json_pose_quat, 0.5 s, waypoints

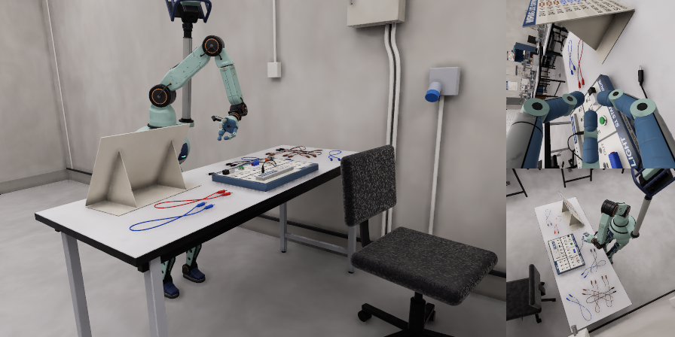R 381 19 925, 31 -85 -42, 2 45 -89, 19, tips 0 -17 147, 15 9 147, -15 9 147. Base. Camera 1603 -1239 1174, -62 75 -23, 78 63 -3
{"arm": {"position": [0.381, 0.019, 0.925], "rotation": [0.137, -0.074, 0.840, -0.520], "gripper": 0.019, "thumb": [0.000, -0.017, 0.147], "index": [0.015, 0.009, 0.147], "middle": [-0.015, 0.009, 0.147]}, "base": [0.000, 0.000, 0.000]}

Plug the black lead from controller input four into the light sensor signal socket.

{"arm": {"position": [0.407, -0.017, 0.890], "rotation": [-0.008, 0.166, 0.869, -0.465], "index": [0.016, 0.009, 0.147]}}
